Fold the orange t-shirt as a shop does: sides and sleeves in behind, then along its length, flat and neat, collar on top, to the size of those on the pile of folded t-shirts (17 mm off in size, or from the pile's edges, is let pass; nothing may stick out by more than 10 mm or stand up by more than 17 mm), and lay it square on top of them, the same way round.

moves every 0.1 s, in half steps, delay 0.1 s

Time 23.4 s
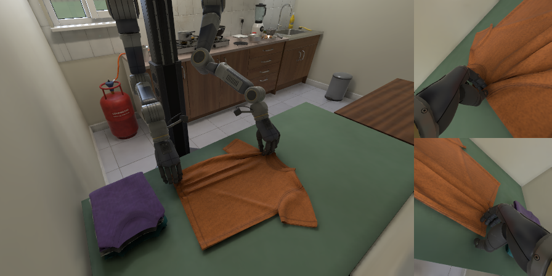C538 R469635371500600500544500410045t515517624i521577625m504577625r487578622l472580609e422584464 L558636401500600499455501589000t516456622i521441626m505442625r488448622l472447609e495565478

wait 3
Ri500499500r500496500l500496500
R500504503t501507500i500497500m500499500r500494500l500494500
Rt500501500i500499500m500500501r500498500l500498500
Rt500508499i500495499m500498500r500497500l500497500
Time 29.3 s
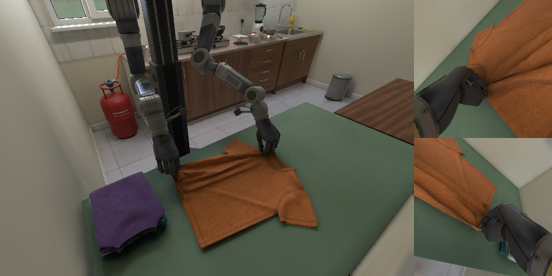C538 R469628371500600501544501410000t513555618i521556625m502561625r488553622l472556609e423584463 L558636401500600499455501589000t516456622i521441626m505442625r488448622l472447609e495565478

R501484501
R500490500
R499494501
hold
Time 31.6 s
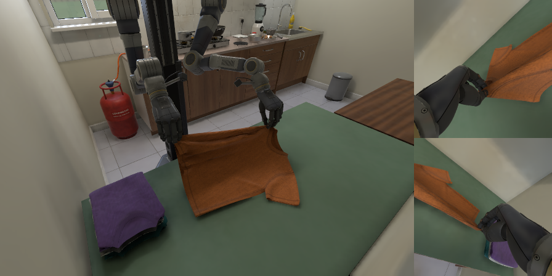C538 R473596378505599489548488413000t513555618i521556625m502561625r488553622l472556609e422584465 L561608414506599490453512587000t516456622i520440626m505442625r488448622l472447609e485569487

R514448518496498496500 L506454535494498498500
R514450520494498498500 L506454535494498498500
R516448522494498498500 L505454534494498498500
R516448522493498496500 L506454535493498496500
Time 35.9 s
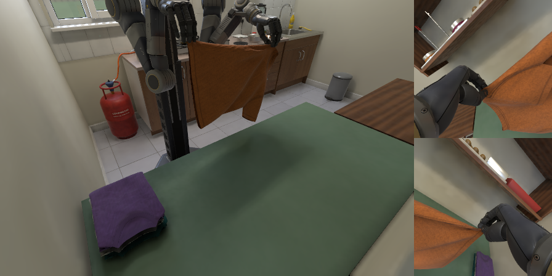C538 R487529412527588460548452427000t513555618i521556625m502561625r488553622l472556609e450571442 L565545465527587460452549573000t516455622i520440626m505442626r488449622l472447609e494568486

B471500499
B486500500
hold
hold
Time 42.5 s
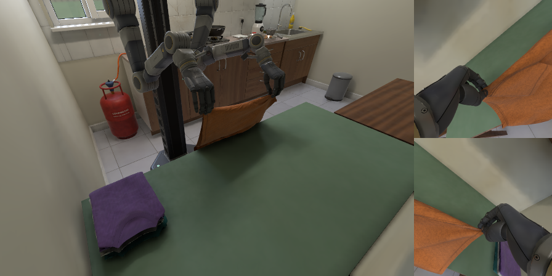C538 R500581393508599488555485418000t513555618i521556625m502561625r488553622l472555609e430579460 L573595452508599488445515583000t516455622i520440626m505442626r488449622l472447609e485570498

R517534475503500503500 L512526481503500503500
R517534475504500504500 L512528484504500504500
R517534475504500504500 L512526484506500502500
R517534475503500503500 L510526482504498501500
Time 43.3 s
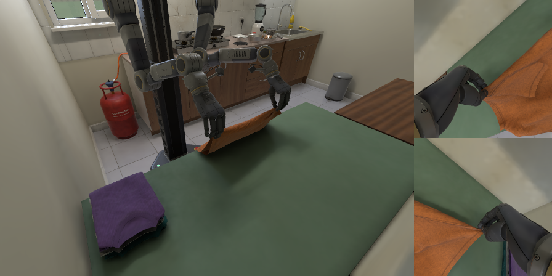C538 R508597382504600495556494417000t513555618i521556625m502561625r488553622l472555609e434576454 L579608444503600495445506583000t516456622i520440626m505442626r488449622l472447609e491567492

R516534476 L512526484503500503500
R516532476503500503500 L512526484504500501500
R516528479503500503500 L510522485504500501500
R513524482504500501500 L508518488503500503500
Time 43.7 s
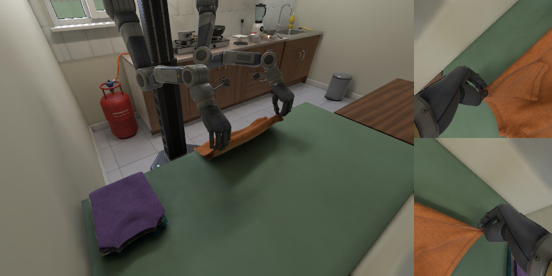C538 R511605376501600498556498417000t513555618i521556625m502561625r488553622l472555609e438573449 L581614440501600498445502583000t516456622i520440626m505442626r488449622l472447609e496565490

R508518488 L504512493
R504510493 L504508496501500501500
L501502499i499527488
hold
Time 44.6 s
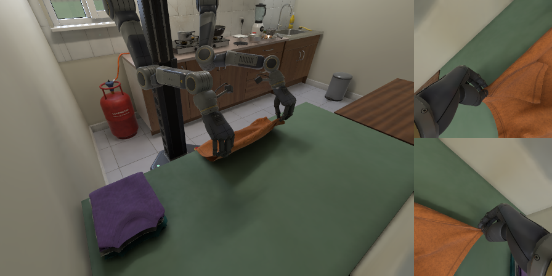C538 R513609373501600500556499417000t513555618i521556625m502561625r488553622l472555609e440570447 L583617438500600500444500583000t516456622i521441626m503444626r488449622l472447609e499564488

B501500500
Li498528487 B507500500
Lm503513493 B517500500
R503502497501500501500 Lt505464477 B527500500
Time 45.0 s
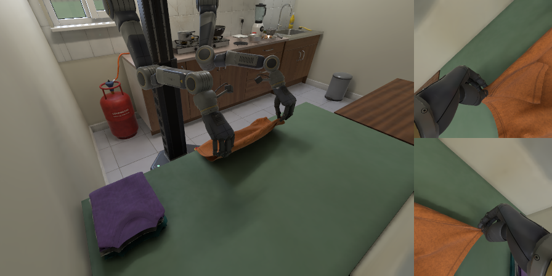C538 R513608373501600500556499417000t513555618i521556625m502561625r488553622l472555609e441570446 L583616437500600500445500583000t516456622i521440626m502444626r488450622l472448609e499564487

B535500500
B542500501
B547500501
R497496503 B549500500
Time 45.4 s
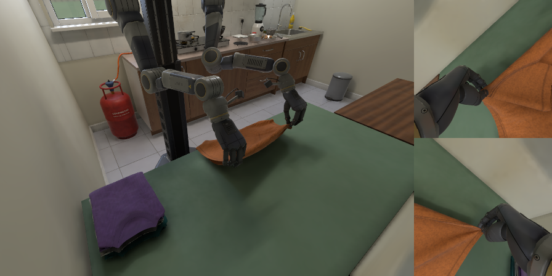C538 R522609360500600500556500417000t513555618i521556625m502561625r488553622l472555609e450570433 L592617424500600500444500583000t517456622i521441626m505443626r488450622l472448609e508564475

B548500500
B546500500
B542500500
B537500500
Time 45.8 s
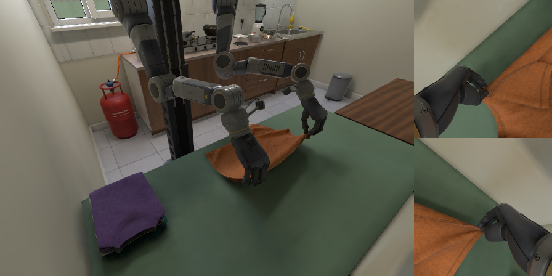C538 R535609342500600500556500417000t513555618i521556625m502561625r488553622l472555609e461570416 L604617407500600500444500583000t517456622i521441626m505443626r488450622l472448609e520564458

B530500501
B521500501
B510500500
hold
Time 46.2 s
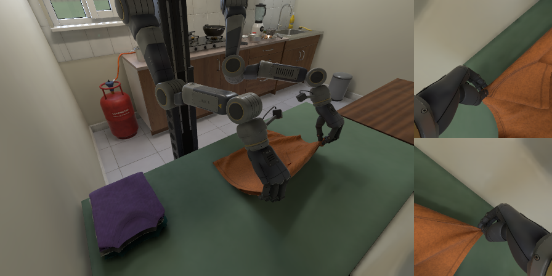C538 R543609331500600501556500417000t513555618i521556625m502561625r488553622l472555609e469570405 L612617395499600500444499583000t517456622i521441626m505443626r488450622l472448609e527564447

hold
hold
hold
hold
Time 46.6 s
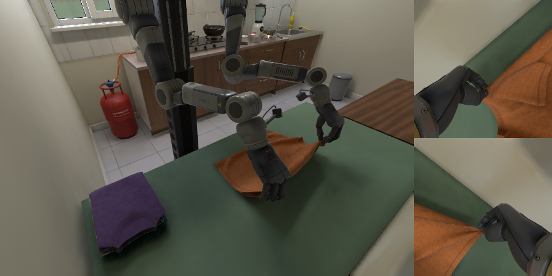C538 R542608331500600500556500417000t513555618i521556625m502561625r488553622l472555609e469570404 L611616396500600500444500583000t517456622i521441626m505443626r488450622l472448609e527564446

hold
hold
hold
hold
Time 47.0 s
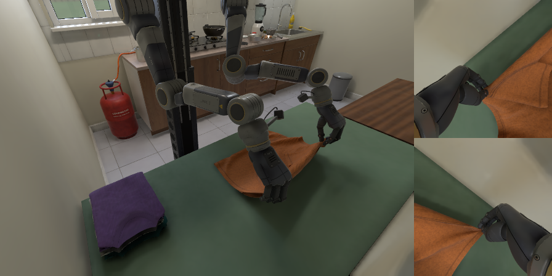C538 R543609331500600500556500417000t513555618i521556625m502561625r488553622l472555609e470570404 L612617395500600500444500583000t517456622i521441626m505443626r488450622l472448609e528564446

hold
hold
hold
hold
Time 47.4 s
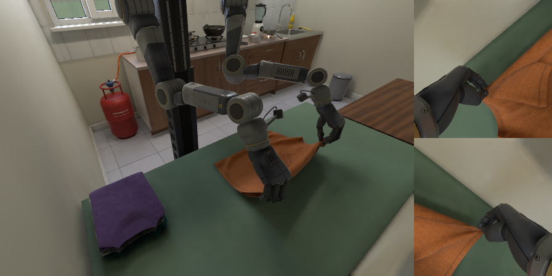C538 R542609331500600500556500417000t513555618i521556625m502561625r488553622l472555609e470570404 L612617395500600500444500583000t517456622i521441626m505443626r488450622l472448609e528564446

hold
hold
hold
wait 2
R501502499 L500502500
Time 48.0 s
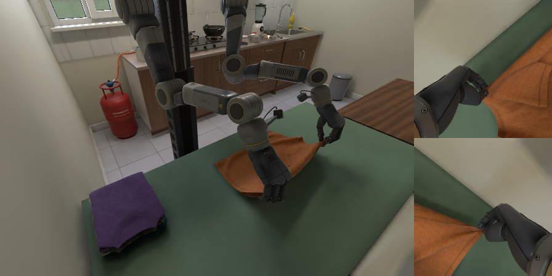C538 R542609331500600500556500417000t513555618i521556625m502561625r488553622l472555609e469570404 L612617395500600500444500583000t517456622i521441626m505443626r488450622l472448609e528564446

R503508497 L501506499501500501500
R504514493 L504510496503500503500
R504518493 L505514494506500502500
R504522493 L507520493507500504500
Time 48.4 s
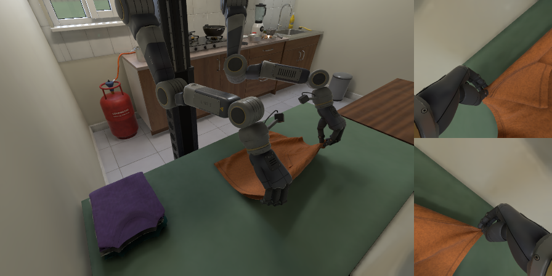C538 R543611329500600500556500417000t513555618i521556625m502561625r488553622l472555609e470569403 L612619394498600502444498583000t517456623i521441626m505443626r488450622l472448609e529563445

R502524494 L506522490506500505500
R500522500499500499500 L505520491504500504500
R497518503496502499500 L505518494506500502500
R492514512494500498500 L504518496507500504500
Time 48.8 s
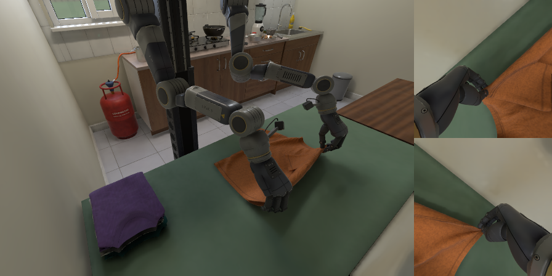C538 R544617328500600500556500417000t513555618i521556625m502561625r488553622l472555609e471569403 L614624392495600507445492583000t517456623i521441626m505443626r488450622l472448609e534562444

R486512519496500496500 L502516494506500502500
R480508525496500496500 L503514497506500502500
R479508530493500496500 L501512499504500504500
R479510530493500496500 L503512497504500504500
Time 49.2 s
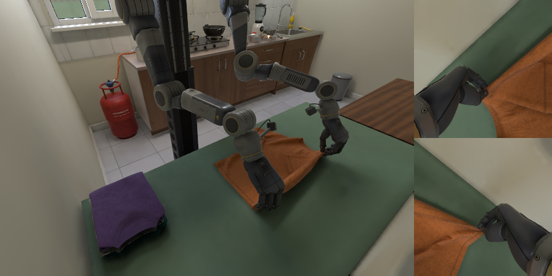C538 R541619332503600496556495417000t513555618i521556625m502561625r488553622l472555609e467573407 L615628391492599512445486582000t517456623i521441626m505443626r488450622l472448609e538560443

R480510528496500496500 L501510496506500502500
R482512527496500496500 L500508497504500504500
R483514525494500495500 L500508500504500504500
R484514524493500496500 L500508500
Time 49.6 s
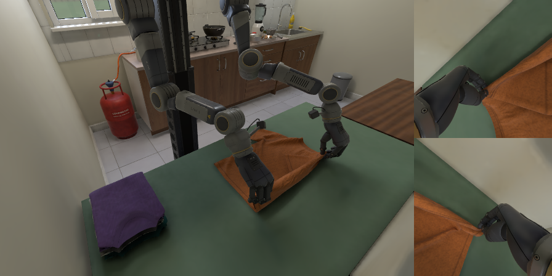C538 R537622338506599491555489417000t513555618i521556625m502561625r488553622l472555609e461578415 L615630390489598515446481582000t517456623i521441626m505443626r488450622l472448609e542558442

R483514522494500498500 L500506500503500503500
R483514522496500496500 L500504500504500504500
R483516522496500496500 L500504500504500501500
R483516522493500496500 L500504500504500501500
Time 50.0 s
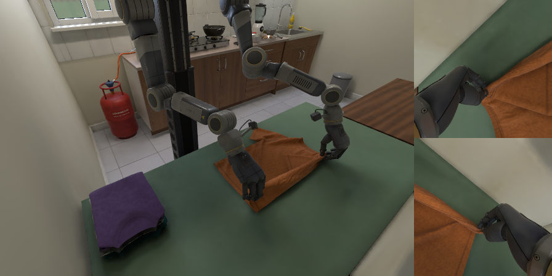C538 R534625343509599487555484418000t513555618i521556625m502561625r488553622l472555609e455581421 L615632390487597519446478581000t517456623i521441626m505444626r488450622l472448609e545557442

R486516522493500496500 L499504501
R486518522496500496500 L497502500501500501500
R486518519494500495500 L499502501501500501500
R488518516 L499500501501500501500
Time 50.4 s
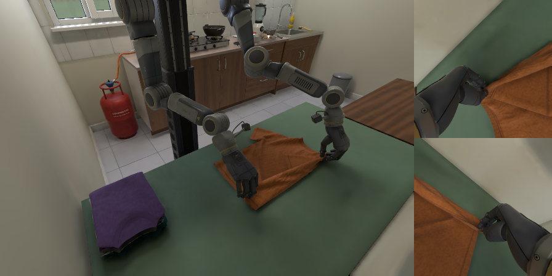C538 R531629347512598482554478419000t513555618i521556625m502561625r488553622l472555609e451583427 L615633390486597521446475581000t517456623i521441626m505444626r488450622l472448609e547556442

R490516515497500497500 L499500501
R491510510497500497500 L499500501
R493506507497500497500
hold
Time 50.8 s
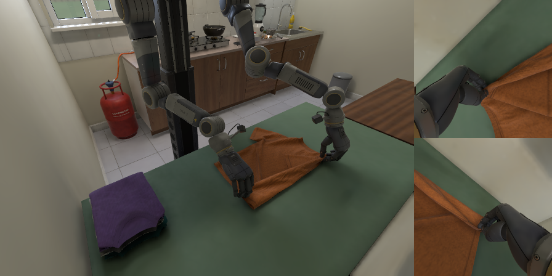C538 R530632349514597479554475419000t513555618i521556625m502561625r488553622l472555609e447584431 L616633390486597521446475580000t517456623i521441626m505444626r488450622l472448609e548556442

L497498503501500501500
hold
L499498501
R499500501
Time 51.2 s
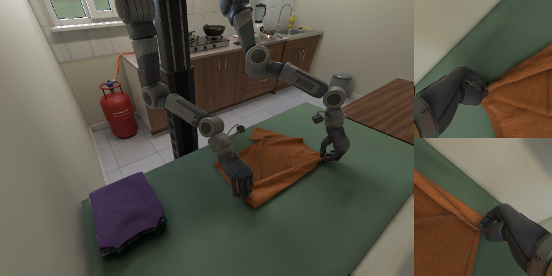C538 R529633350515597479554474420000t513555618i521556625m502561625r488553622l472555609e447584432 L615633390485596522447474580000t517456623i521441626m505444626r488450622l472448609e549556442

L499498501
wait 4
R500498500
R501498499 L499498501
R501498496
R502498494 L501498501
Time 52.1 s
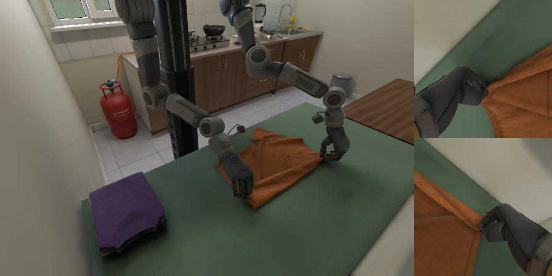C538 R530633349514597479554474420000t513555618i521556625m502561625r488553622l472555609e447584431 L616633390485597522447474580000t517456623i521441626m505444626r488450622l472448609e549556442

R504498493 L501498501
R505498491 L501498501
R504498493 L500498500
R502500494 L500498500
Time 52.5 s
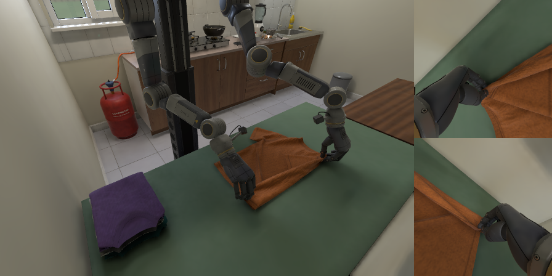C538 R531633347515597479554474420000t513555618i521556625m502561625r488553622l472555609e449584430 L616633389485597522446474580000t517456623i521441626m505444626r488450622l472448609e550555442

R501500496
R500498497
hold
hold
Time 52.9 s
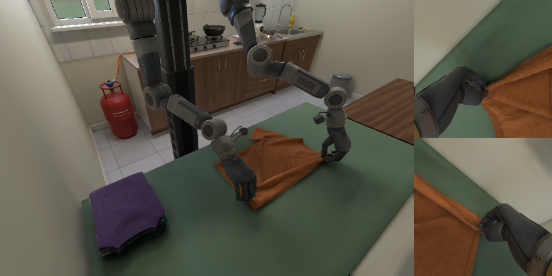C538 R531633346515597479554474420000t513555618i521556625m502561625r488553622l472555609e449584429 L616633389485597522446474580000t517456623i521441626m505444626r488450622l472448609e550555442

hold
Rt507522485 Lt504464478i498527487
Rt505513492i499484493m502490496r500502500l500501500 Lt503474486i499521491m500509495r500497500l500498500
Rt503494502i500495498m502496499r500505500l500505500 Lt500494497i499509497m499502498r500492500l500494500
Rt502480506i500504500m501499500r500507500l500507500 Lt498509501i498500499m499497499r500492500l500491500
Rt501477506i500505500m501500499 L499498501t497511502i497499499m499497500r500492500
Rt502476506i499505500 Lt498511502i499498499m500497500l500495500
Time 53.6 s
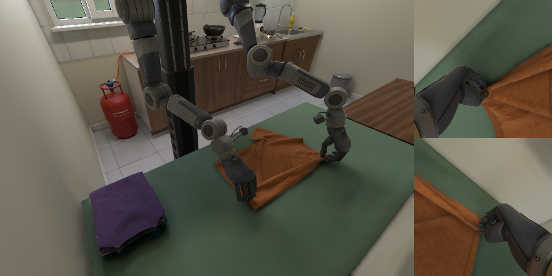C538 R531633346515597479554474420000t514551619i522556625m504560626r488558622l472560609e449583429 L616633389485597522446474580002t517459623i522441626m504442625r488444622l472442609e550555442

Rt501490502m500501500 Lt499506501
Rt500499501i499501501 Lt500501500i500499500
Rt500498500i500505501m500505501r500505500l500505500 Lt500502500i500496500m500496500r500496500l501496500
Rm500505500 Lt500503500i500495500m500496500r500495500l501495500
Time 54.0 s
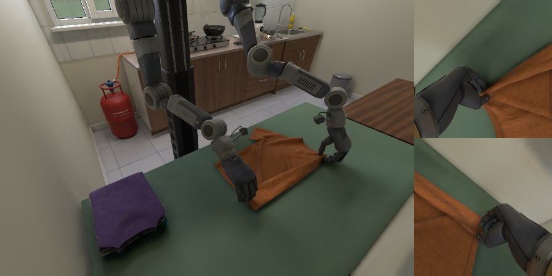C538 R531633346515597479554474420015t515530625i521561625m504560625r488560622l472563609e449583429 L616633389485596522446474580014t515468625i521440625m504439625r488439622l472437609e550555442

Rr500504500
Lt500502500l500498500
Rt500497500i500503500m500503500r500503500l500503500 Lt500504500i500497500m500496500r500497500l500497500
Rt500495500i500505500m500505500r500505500l500505500 Lt500506500i500495500m500494500r500495500l500495500
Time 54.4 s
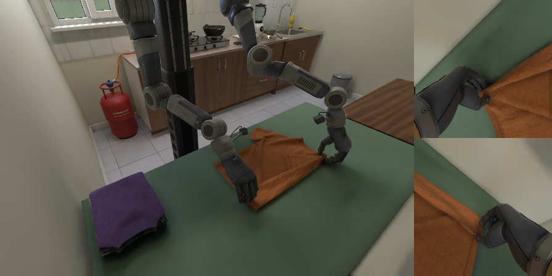C538 R531633346515597479554474420022t515528625i521565626m504565625r488565622l472567609e449583429 L616633389485596522446474580021t515471625i521435625m504435625r488434622l473432609e550555442

Rr500505500
Lm500498500
hold
hold
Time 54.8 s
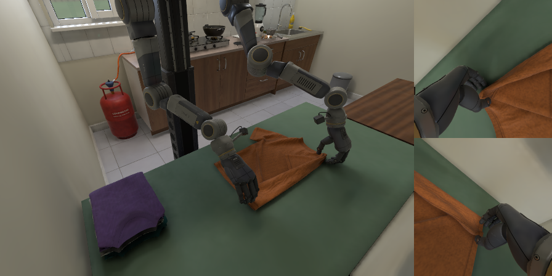C538 R531633346515597479554474420032t515523625i521570626m504570625r488571622l472572609e449583429 L616633389485596522446474580032t515477624i521430625m504430625r487429622l473428609e550555442

Rt500497500i500503500m500503500r500503500l500503500 Lt500503500i500497500m500497500r500497500l500496500
Rl500504500
hold
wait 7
R497490500t500499500i500501500m500501500 L499490501499500499500i500499500r500499500
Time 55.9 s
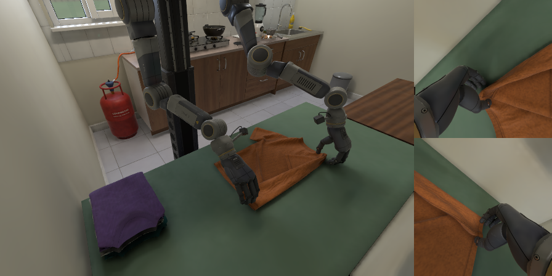C538 R531633346515597479554474420037t515521625i521573626m504573625r488574622l472576609e449583429 L616633389485596522446474580037t515480624i521427625m504427625r487426622l473424609e550555442

R497480500501500501500t500498500i500502500m500502500r500501500l500501500 L501480501497500497500t500501500i500498500m500499500r500498500l500499500
R494470500503500503500 L501468501497500497500
R493460499504500504500t500498500i500502500m500502500r500502500l500502500 L503460503494500498500t500502500i500498500m500498500r500498500l500498500
R492456501506500505500m500501500 L503456505493500496500e481494488
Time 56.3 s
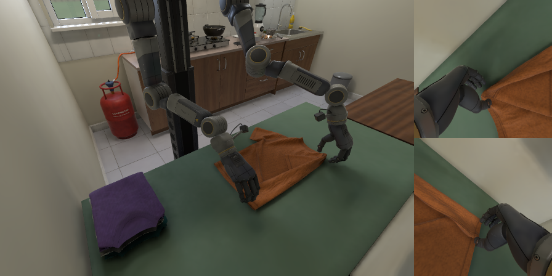C538 R531629346513597480554476419040t515519625i521575626m504575625r488575622l472577609e449583428 L617630389487597520446476581039t515480624i521425625m504426625r487425622l473423609e548555441

R489456504507500504500m500501500 L503456508494500495500t500502500m500498500
R485458508509500505500t500499500r500501500 L501456511493500493500
R480460514509500505500t500499500i500501500m500501500r500501500l501501500 L500460516491500495500i500499500r500499500l500499500
R474460520507500507500t500499500 L496464520491500495500
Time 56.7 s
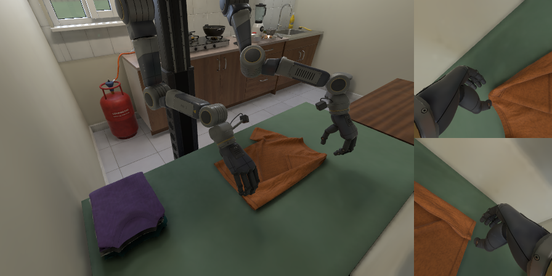C538 R528620347510598485555482418043t515518625i521576626m504576625r488576622l472578609e450583427 L618620390491598515445483582043t514482624i521424625m504424625r487424622l473422609e542555440

R470464525507500507500t500499500m500501500r500501500l500501500 L493464523491500495500t501501500m500499500l500499500
R467468532509500505500t500499500l500501500 L490468529494500495500
R464470538509500505500t500498500i500501500m500501500r500501500 L486472533494500495500t500502500i500499500m500499500r500499500l500499500
R460474545509500505500r500501500l500501500 L484474536491500495500e469514508
